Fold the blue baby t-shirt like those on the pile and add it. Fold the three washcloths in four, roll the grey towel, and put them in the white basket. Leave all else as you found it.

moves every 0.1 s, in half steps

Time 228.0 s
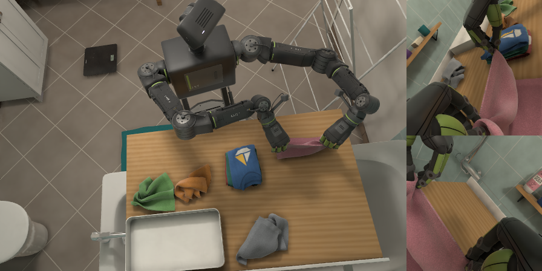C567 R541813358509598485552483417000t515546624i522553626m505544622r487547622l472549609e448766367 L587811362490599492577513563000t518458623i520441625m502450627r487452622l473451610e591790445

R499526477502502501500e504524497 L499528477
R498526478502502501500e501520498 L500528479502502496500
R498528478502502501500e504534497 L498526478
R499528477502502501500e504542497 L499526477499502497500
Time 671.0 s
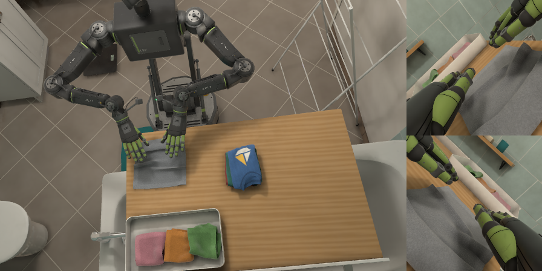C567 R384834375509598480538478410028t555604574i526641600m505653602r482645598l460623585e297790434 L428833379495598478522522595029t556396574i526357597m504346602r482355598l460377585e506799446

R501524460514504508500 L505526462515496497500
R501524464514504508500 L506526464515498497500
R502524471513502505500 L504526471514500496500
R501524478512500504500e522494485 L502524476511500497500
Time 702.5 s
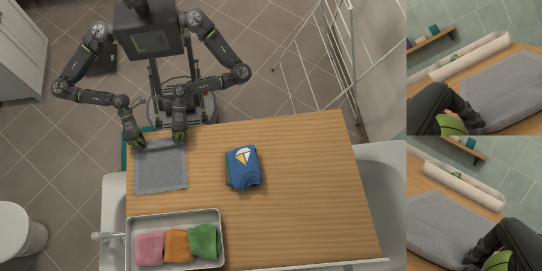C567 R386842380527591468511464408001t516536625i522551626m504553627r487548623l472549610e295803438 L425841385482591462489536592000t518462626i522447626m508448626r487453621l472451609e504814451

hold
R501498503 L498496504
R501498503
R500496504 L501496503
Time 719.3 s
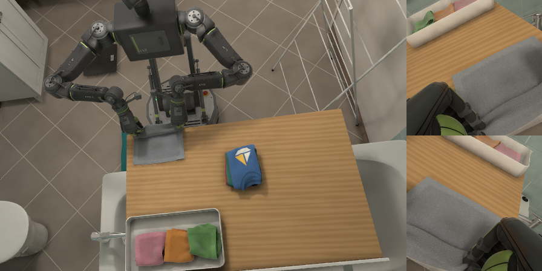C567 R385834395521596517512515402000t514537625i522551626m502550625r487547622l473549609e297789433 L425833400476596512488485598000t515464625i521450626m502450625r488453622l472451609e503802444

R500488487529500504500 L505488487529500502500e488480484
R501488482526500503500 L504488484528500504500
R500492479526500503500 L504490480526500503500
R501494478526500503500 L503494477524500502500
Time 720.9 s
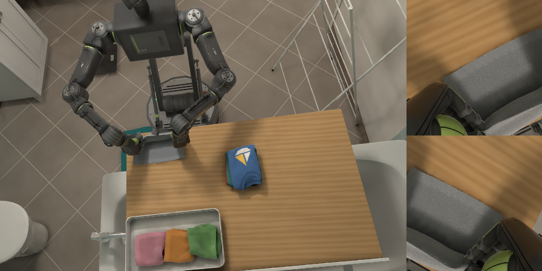C567 R386833380515572568509568427000t513537625i522551626m502550625r487547622l473549609e323786419 L426831385470572563492433573000t515464625i521450626m502451625r488453622l472451609e484796431

R500506484508500502500 L504506484509500500500
R498508483508500502500 L504508484509500500500
R501508482508500502500 L504508484509500500500
R500508484508500502500 L504510484509500500500
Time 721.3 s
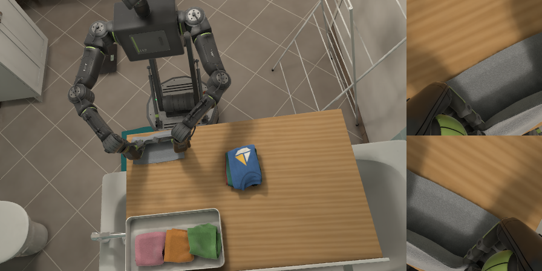C567 R387834376515566574508573433000t513537625i522550626m502550625r487547622l473549609e330787417 L426833380469566568492427567000t515464625i521450626m502451625r488453622l472451609e479795429

R499508486506500501500 L503508486507500499500
R498504492504500500500 L502504492
R498500499
hold
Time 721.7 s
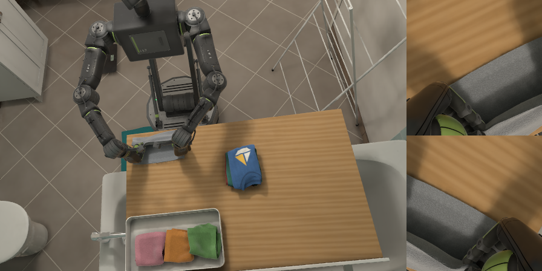C567 R387836373515563576508576435000t513537625i522550626m502550625r487547622l473549609e335787417 L426834378469564571492424565000t515464625i521450626m502451625r488453622l472451609e475794428

hold
R498500495 L505500496
R499500488 L504502488
R499502486 L503502486
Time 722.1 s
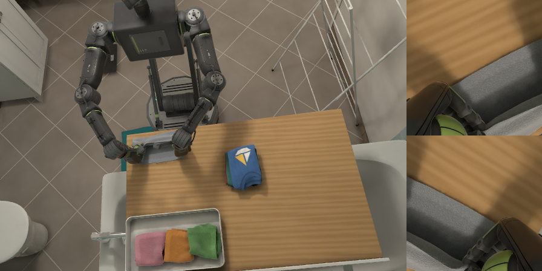C567 R387836372514563576508576435000t513537625i522550626m502550625r487547622l473549609e337787416 L427834377469564570492424565000t515464625i521450626m502451625r488453622l472451609e473793427

R499502486 L503502486
R499502486 L504504488
R499504486497500501500 L504506488498500499500
R500504487496500500500 L505506487
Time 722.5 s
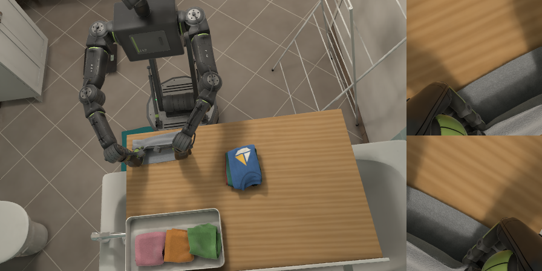C567 R387837369514563576508576435000t513537625i522550626m502550625r487547622l473549609e342786416 L427835373469564570493425565000t515464625i521450626m502451625r488453622l472451609e469792426

R499504488 L504504488496500498500
R497502494497500501500 L503502495
hold
hold
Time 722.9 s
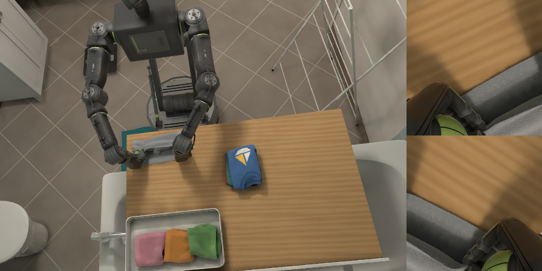C567 R387838367514565575508575434000t513537625i522550626m502550625r487547622l473549609e345786416 L427836371469565569492425566000t515464625i521450626m502451625r488453622l472451609e467791426

R496492512496500500500 L501492512496500500500
R495486522493500501500 L500486521494500499500
R495484527491500500500e446496503 L501484528492500498500
R496484528492500498500e452494506 L500486530492500498500
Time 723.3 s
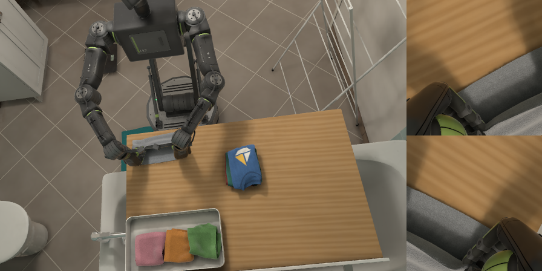C567 R387836370514568572508572431000t513537625i522550626m502550625r487547622l473549609e335786416 L427834375469568567492428569000t515464625i521450626m502451625r488453622l472451609e474793427

R496488528492500498500 L501490528493500501500e537504511
R496492528491500500500 L501492528493500501500
R496496528491500500500 L500496530492500498500
R494496528491502500500 L500496530492500498500
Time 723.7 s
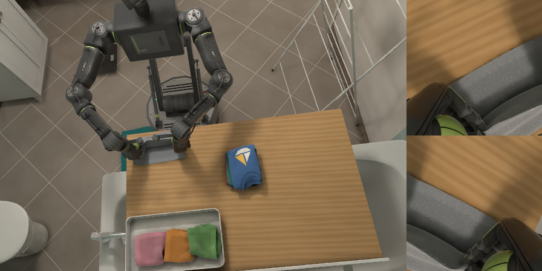C567 R387834376515572568509567426000t513537625i522551626m502550625r487547622l473549609e325785418 L426833380470572562491433573000t515464625i521450626m502451625r488453622l472451609e482795430

R494496528491502500500 L500496530491500500500
R496496528492500498500 L501496528491500500500
R498496517 L502498517
L501498507498500499500
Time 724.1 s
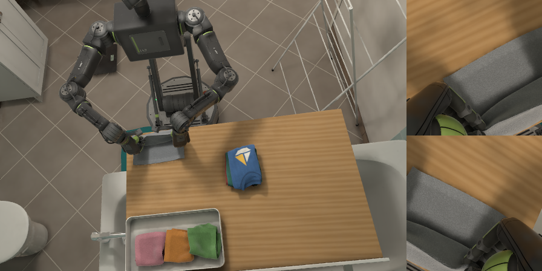C567 R386834381516575564509563423000t513537625i522551626m502550625r487547622l473549609e319786421 L426832385470576558491437577000t515464625i521450626m502450625r488453622l472451609e488796433

hold
hold
R498506499497500501500 L503506499498500499500
R497512496494500499500 L504512497496500500500
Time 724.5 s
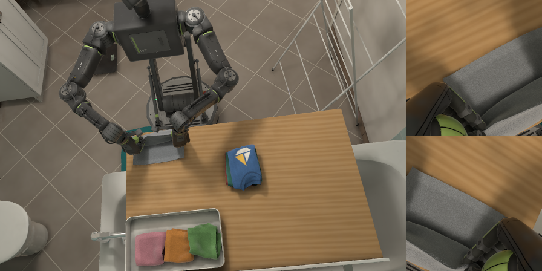C567 R386834380516576563509563423000t513537625i522551626m502550625r487547622l473549609e319786421 L426833385470576558491438578000t515464625i521450626m502450625r488453622l472451609e488796433

R498514495494500499500 L503516495494500499500
R499514493494500499500 L504516493494500499500
R499512490493500501500 L502512492494500499500
R499510490493500501500 L503510490492500498500
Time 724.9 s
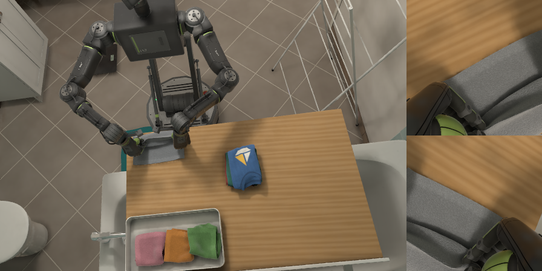C567 R386838379516578560510559420000t513537625i522551626m502550625r487547622l473549609e318788421 L426836383470578555491441580000t515464625i521450626m502450625r488453622l472451609e488798433

R499508488491500500500 L503508490492500498500
R499508488491500500500 L503508490492500498500
R499506488491500500500 L502508488491500500500
R499506486491500500500 L503508486491500500500
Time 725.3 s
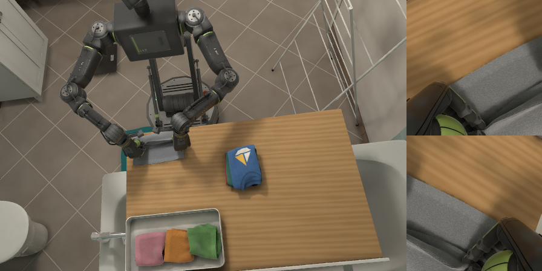C567 R387840376517582555510554417000t513537625i522551626m502550625r487547622l473549609e318789421 L426838380471582550491446583000t515463625i522450626m502450625r488453622l472451609e488799434

R500506484491500500500 L503506486492500498500
R500506484491500500500 L503506486492500498500
R500504484494500499500 L504504484494500499500
R500502484496500500500 L504504484
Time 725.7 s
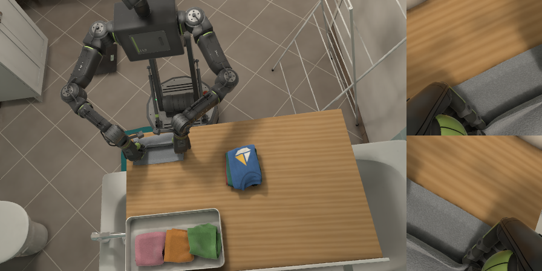C567 R387841372517584551510550414000t513537625i522551626m502550626r487547622l473549609e319789421 L427839377471584546490450586000t515463625i522449626m502450625r488453622l472451609e488799433

R500502484 L504504484496500498500
R500500484496500500500 L504504484
R499500490 L505502491496500498500
hold
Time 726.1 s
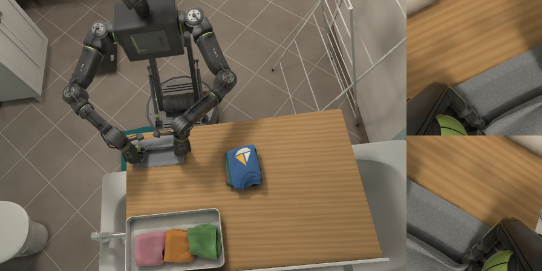C567 R387841369517585549510548413000t513537625i522551626m502550626r487547622l473549609e320789420 L427840374472585544490451587000t515463625i522449626m502450625r488453622l472451609e486799433

hold
L502502501
R499498497 L503502499
R499496493497500501500 L503500495498500499500
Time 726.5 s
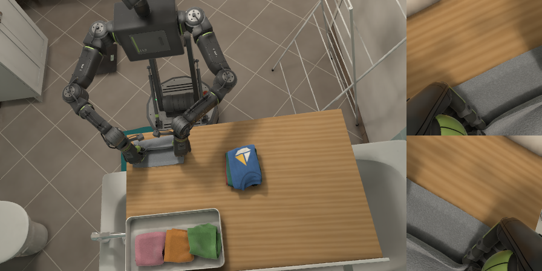C567 R387841369517585549510548413000t513537625i522551626m502550626r487547622l473549609e320789420 L427840373472585544490452587000t515463625i522449626m502450625r488453622l472451609e486799433

R499494488496500500500 L504498488496500500500
R500494484494500499500 L503496486494500499500
R500494484494500499500 L503496486494500499500
Lt505459478
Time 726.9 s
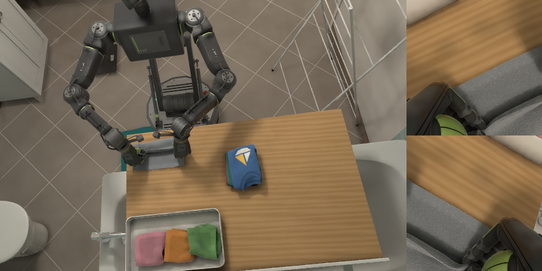C567 R388841366518587546511545411000t513537625i522551626m502550626r487547622l473549609e321789420 L427839370472587541490455589000t515463625i522449626m502450625r488453622l472451609e485798432

L504498497t505458477i496525487m503512494
hold
hold
hold
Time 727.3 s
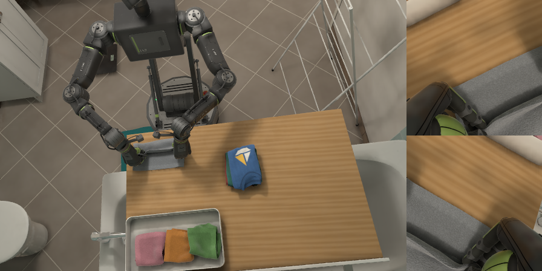C567 R388841365518587546511545411000t513537625i522551626m502550626r487547622l473549609e321789420 L427839370472587541490455589000t518463625i523449626m509449626r488453622l472451609e485798432

R497496496496500500500t507539480i496476488 L501498498494498499500t503459478i495524488
R498492495491500500500t505527487i497486493m503495496r500506500l498506501 L503494495489500499500t501470486i497514493m496506495r499494500l499494501
R499490493489500499500t502504497i499505499m502510500r499516501l498513501 L503492495489500499500t499494496i499495499m497493498r500487501l499485501
R499492493489500499500t502486500i500518499m501519500r499523500l500521500e492490502 L501492494489500499500t498512499i500483500m498484499r500475502l500478500
